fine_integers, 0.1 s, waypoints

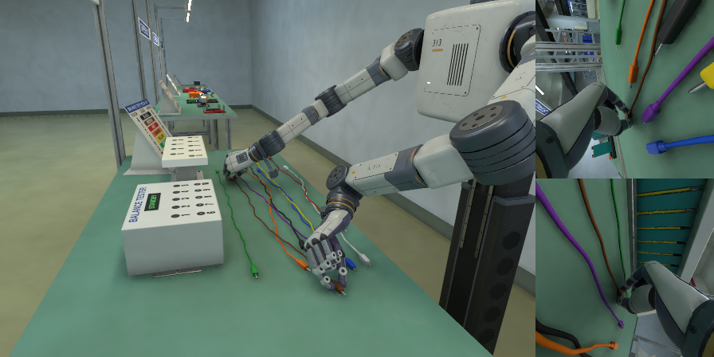R 625 -439 14, 14 -70 -70, 98 19 0, 1, tips 15 35 125, 16 59 126, 6 43 74, -10 40 66, -21 39 59. L 518 245 13, -11 71 -70, -99 -16 0, 1, tips 15 -35 125, 16 -60 126, 7 -43 74, -10 -40 66, -21 -39 60. Camera 781 760 421, -22 -92 -33, -97 24 0
62536,-43871,1366,15509,18876,-6570,106,1510,3539,12515,1608,5943,12599,624,4347,7426,-988,4009,6598,-2129,3909,5948,51753,24463,1312,-19067,16222,8064,126,1471,-3509,12491,1553,-5954,12583,660,-4317,7447,-969,-3997,6636,-2127,-3903,5969

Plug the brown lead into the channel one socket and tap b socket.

62516,-43840,3566,15516,18877,-6583,0,1609,4159,12274,1675,5267,12348,627,4358,7002,-987,4010,6219,-2032,3960,5570,51765,24499,3512,-19093,16262,8051,0,1604,-4285,12261,1683,-5313,12339,661,-4328,7023,-968,-3997,6256,-2028,-3954,5592
